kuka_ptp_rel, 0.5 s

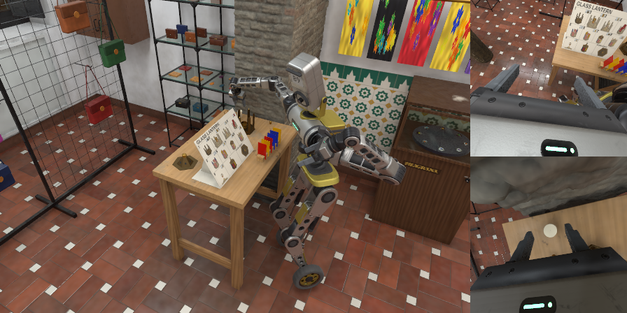R joints 74 93 -85 62 -107 85 102, 233 -748 108, -26 -30 -92, -76 65 0, 62. L joints 94 134 -39 131 -34 81 -22, 205 335 406, 66 -41 -63, -58 -81 -9, 110. Torso joints 429. Base. Camera 713 1359 1223, -17 -79 -59, -98 21 -1

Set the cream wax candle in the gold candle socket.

R: PTP_REL {A1 -1.00, A2 -0.71, A3 -0.93, A4 -1.06, A5 0.87, A6 -1.67, A7 0.41}
